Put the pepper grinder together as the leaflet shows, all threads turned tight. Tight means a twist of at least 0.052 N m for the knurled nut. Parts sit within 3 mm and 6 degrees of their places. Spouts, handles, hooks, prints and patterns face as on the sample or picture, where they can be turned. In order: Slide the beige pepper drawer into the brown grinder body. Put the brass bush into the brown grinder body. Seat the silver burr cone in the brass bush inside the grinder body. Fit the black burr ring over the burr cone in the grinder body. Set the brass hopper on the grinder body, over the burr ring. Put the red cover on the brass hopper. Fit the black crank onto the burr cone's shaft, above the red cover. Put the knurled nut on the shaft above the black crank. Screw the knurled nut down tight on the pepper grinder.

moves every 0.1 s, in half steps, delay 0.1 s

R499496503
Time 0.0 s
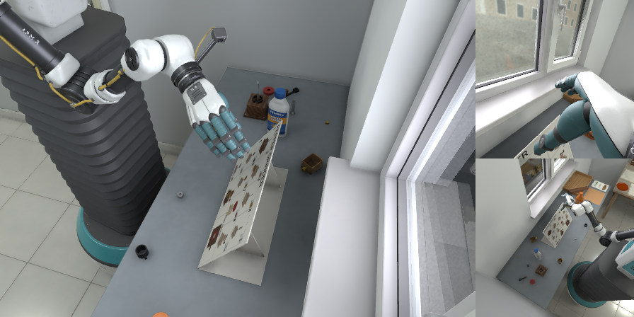C549 R494627372558578476511463408096t515488623i521606624m504606625r487607622l472604602e395639427

Rm500498500
Ri498500500m500481499r500489501l500498501
Ri496500500m500456485r500458494l502476507
Ri495500500m502444462r502436467l506446496
Ri496500500m502457456r503447447l507438468
Rm502480467r502475452l504460454
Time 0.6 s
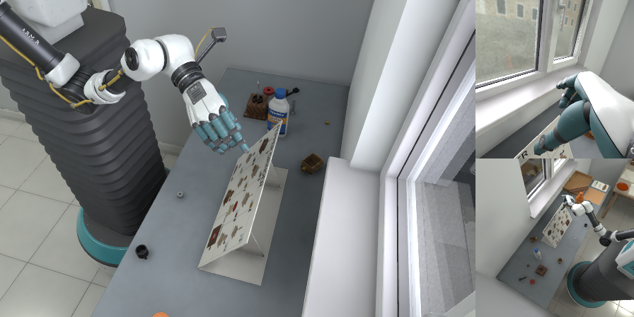C549 R494627372558578476511463408082t515488623i518606624m504563611r488565615l474580609e395639427

Rl502486464
Rm500498493r500500493
Rm500500495r500500498l501500497
Rl501500498
R497498499499502498500r500500499l501500498
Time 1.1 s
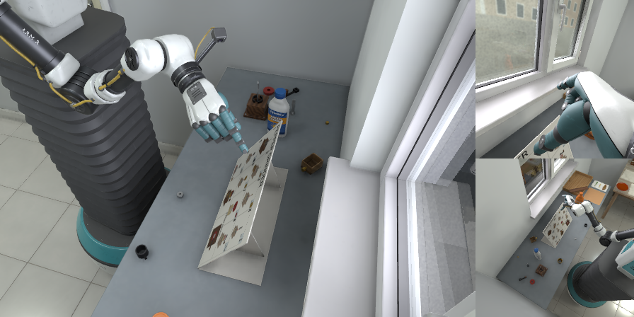C549 R494627372558578476511463408072t515488623i515605624m506543575r490540567l479538563e395639427

R495498493497504497500
R492496486495506493500l500500498
R490496480494510492500
R486496476493512488500
R481494469490514487500l500501499
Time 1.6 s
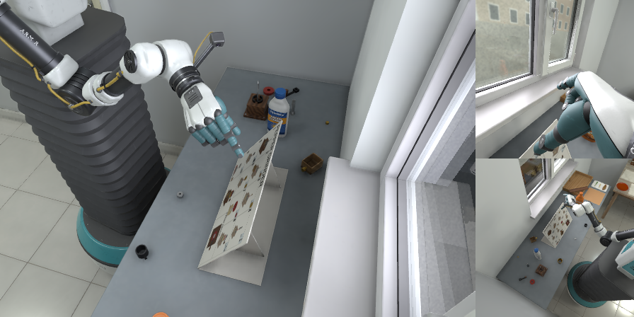C549 R493627368560574470504460409072t515488623i515605624m506544574r490540566l479538561e393640427

R478492464487514484500
R476490462484514483500
R473488461483514479500
R470486460482514477500
R469482463479512476500
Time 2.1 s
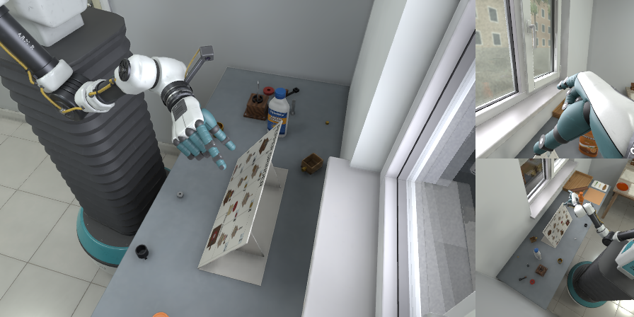C549 R487625357566559454486449415072t515488623i515605624m506544574r490540566l478539560e388643425

R468480466476508473500
R468478470474504474500
R467478477472500475500
R467476483470496476500
R470478491470490476500
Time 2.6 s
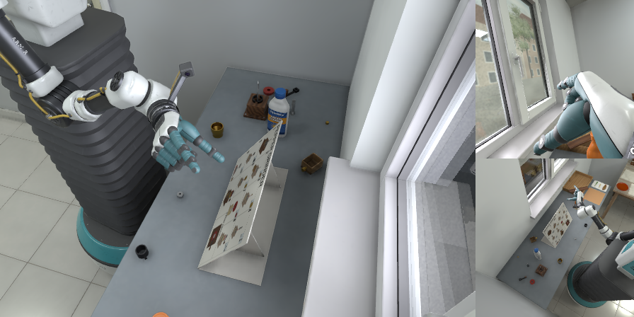C549 R479619348575531441470437429072t515488623i515605624m506544574r490540566l478539560e380646423

R473480498471482477500
R477486507473476481500
R480492515475472487500
R483500522477466492500
R484510528481462497500
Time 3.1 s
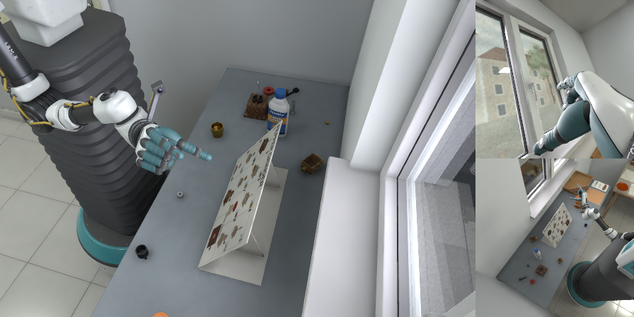C549 R474615349588505453472426439072t515488623i515605624m506544574r490540566l478539560e368649420

R486520534486460504500
R487530536493458509500
R485540537498458516500e446502486
R482552536502460521500e447500487
R478560535507462527500e447498487
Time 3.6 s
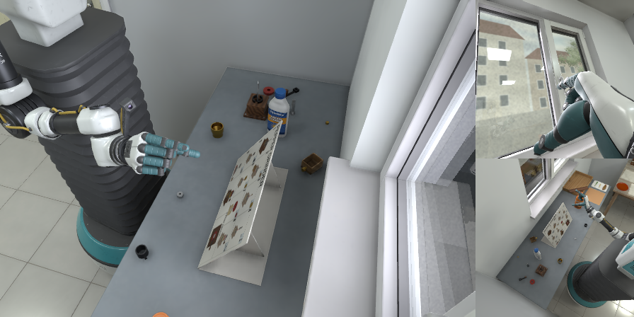C549 R470624358599509488500420440072t515488623i515605624m506544574r490540566l478539560e354650417

R474568530512466534500
R469572524516470539500
R462578518520478542500
R455580512520484544500
R452578505522492543500
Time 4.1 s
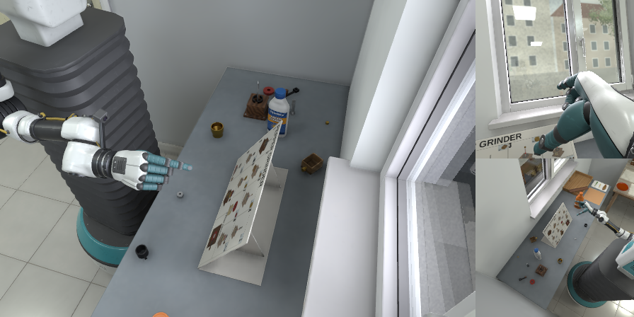C549 R461645366590540517541436435072t515488623i515605624m506544574r490540566l478539560e341649414

R447576498522498543500
R442572492522504543500
R438564487520510544500
R437558485517514541500
R438550480515518537500
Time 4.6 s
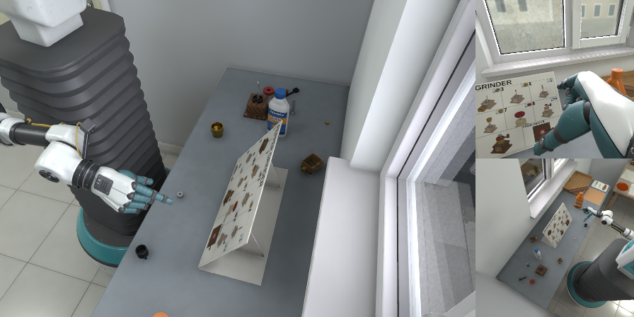C549 R445665364569567526558469425072t515488623i515605624m506544574r490540566l478539560e330646411

R437544479512522534500
R438536476510526530500
R442530476507526527500
R446524475506526526500
R450518478505524522500
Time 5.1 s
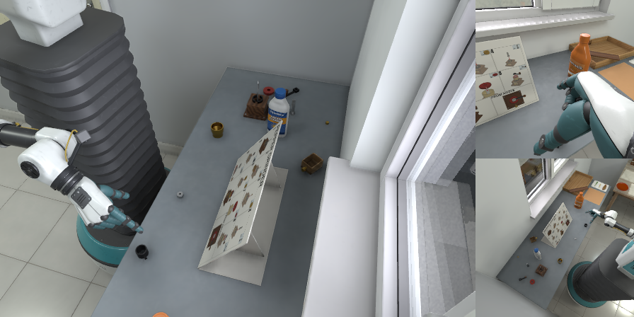C549 R428677357553582521546492412072t515488623i515605624m506544574r490540566l478539560e321642409

R457512479501522517500
R461508479499520513500
R464504482498518512500
R470502486499516509500
R478500490499514507500
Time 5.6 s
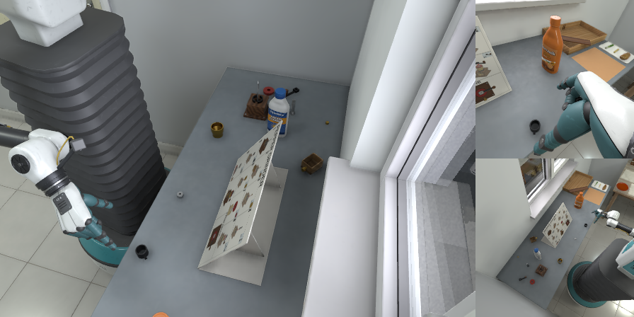C549 R416680351545588512529498404072t515488623i515605624m506544574r490540566l478539560e316639407

R486500493498510505500
R492498497500506504500
R497498499
hold
hold
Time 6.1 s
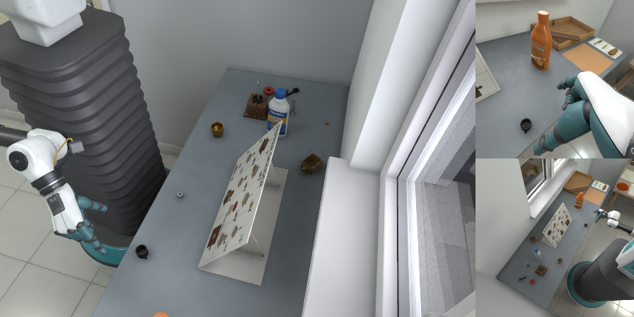C549 R413680350543590509523499403072t515488623i515605624m506544574r490540566l478539560e315639407

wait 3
R505496502
hold
R503496503
hold
hold
R501498502498500501500t500501501i500498501
R489498505497500508500t500512501i500483501
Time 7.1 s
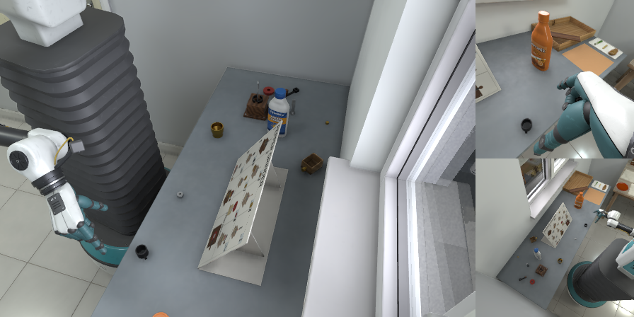C549 R414680350543590509523499403072t515488623i515605624m506544574r490540566l478539560e315639407

R478498509495502515500i500484501
R466496512493504520500t500514501i500487500
R460498514495504524500i500496500
R465498515494502522500t500505498i500497500
R476498510496502517500t500498500i500495500
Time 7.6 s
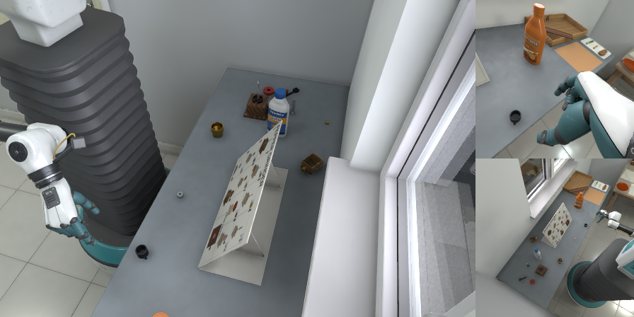C549 R406680352531595505521498402048t515503625i515588625m506544574r490540566l478539560e313639409

R487498505t500505501i500490500m500500498r500501498l500500498
Rt500504500i500497500m501500500r500500499l500500499
Rt500512500i500493500m500500498r500500498l501500498
Rt500501499i500506500m500500501r500500501l501500501
hold
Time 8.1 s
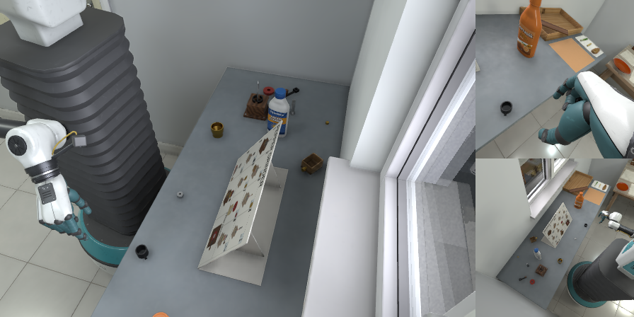C549 R402680353524597503520498402038t515509625i515581625m506544573r490540565l478539559e313639411

B500500501
B500499505
B500498511
B500498517
B500497523
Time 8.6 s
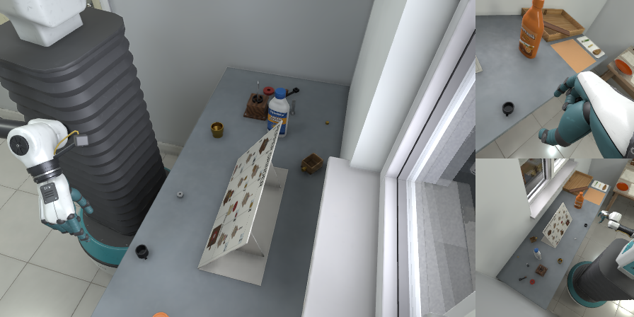C549 R404680353524597503522498402043t515507624i515586625m506544574r490540566l479539560e314639409

B499496528
B499496534
B499495539
B500494544
B500494549
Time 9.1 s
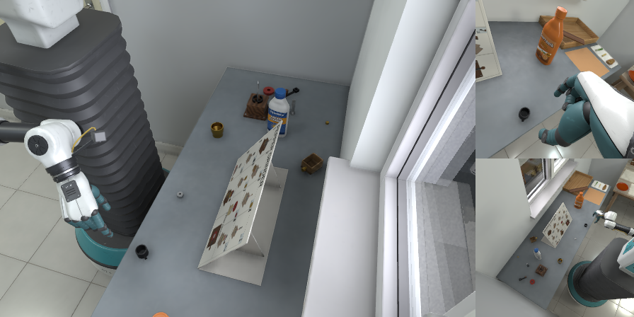C549 R416680356523597506533498406043t515507624i515586625m506544574r490540566l479539560e320639402

B500493554
B499492557
B499492562
B499492566
B500491569
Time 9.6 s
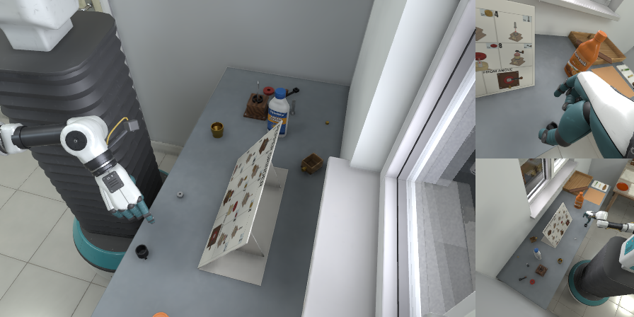C549 R438680365521597511552498415043t515507624i515586625m506544574r490540566l479539560e335639389

B500490573
B499490576
B499490577
B499489580
B500489582
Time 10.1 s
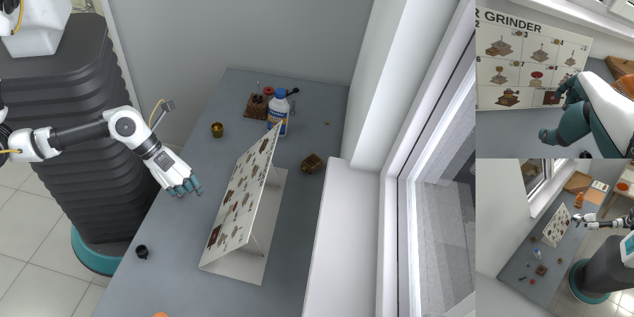C549 R463680384518597516574498433043t515507624i515586625m506544574r490540566l479539560e357639379

B500489584
B499489585
B499489585
B500489585
B500489584
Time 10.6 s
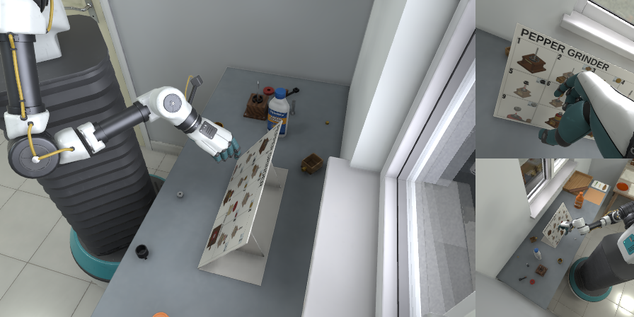C549 R483680409512597521590498456043t515507624i515586625m506544574r490540566l479539560e385639374

B499489585
B499489583
B499489581
B499489579
B499490579
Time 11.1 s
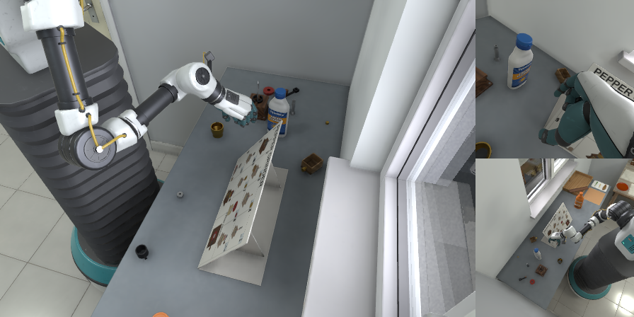C549 R494680443505597523599498487043t515507624i515586625m506544574r490540566l479539560e413639379

B500490576
B500490572
B500491570
B499492565
B499492561
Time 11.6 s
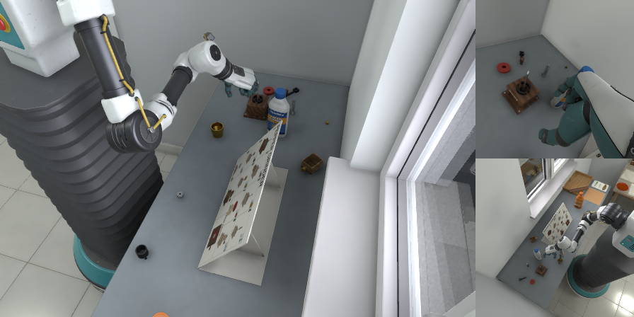C549 R495680478497597524598498519043t515507624i515586625m506544574r490540566l479539560e436639390

B499492557
B500493554
B500494549
B499494544
B499495538
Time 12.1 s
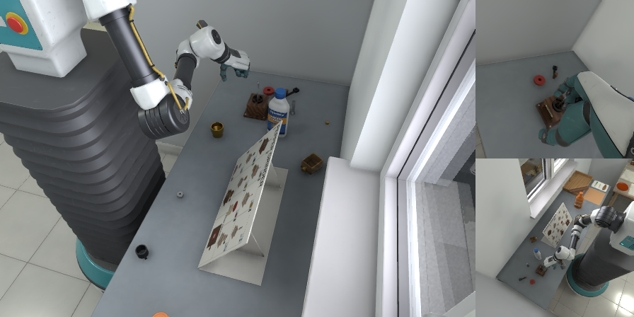C549 R489680502492597523592498539043t515507624i515586625m506544574r490540566l479539560e450639403

B500496532
B500496527
B499497523
B500498516
B500499510
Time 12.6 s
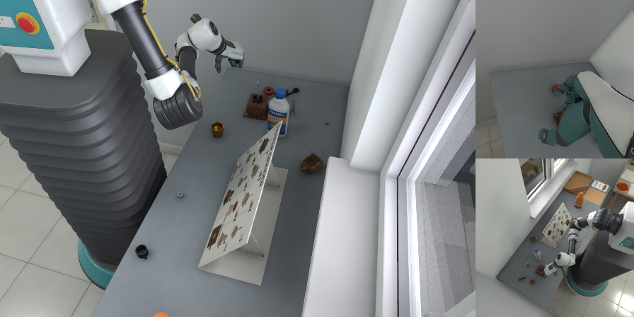C549 R484680513490597522587498549043t515507624i515586625m506544574r490540566l479539560e457639411

B500499505
hold
hold
hold
E488498
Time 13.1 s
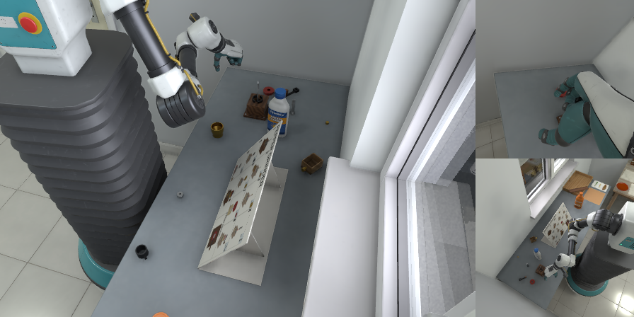C549 R483680516489597522586498552043t515507624i515586625m506544574r490540566l479539560e458639412

E463495
E429490
E396486
E372482
E359481
